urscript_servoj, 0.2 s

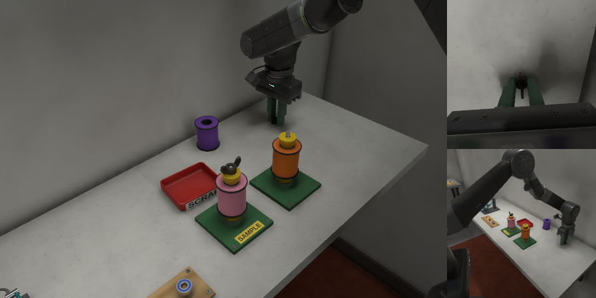R joints -12 68 54 0 58 79, 721 72 16, 0 0 -100, 92 39 0, 19. Torso joints 504. Base. Camera -10 478 552, 75 -26 -61, -35 -94 -3
servoj([-0.2082, 1.1903, 0.9413, -0.0046, 1.0063, 1.3857])
rq_move(211)
set_torso([0.504])
set_base([0.000, 0.000, 0.0000])

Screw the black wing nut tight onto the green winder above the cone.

servoj([-0.2144, 1.1114, 0.9703, -0.0046, 1.0541, 1.3916])
rq_move(230)
set_base([0.000, 0.000, 0.0001])
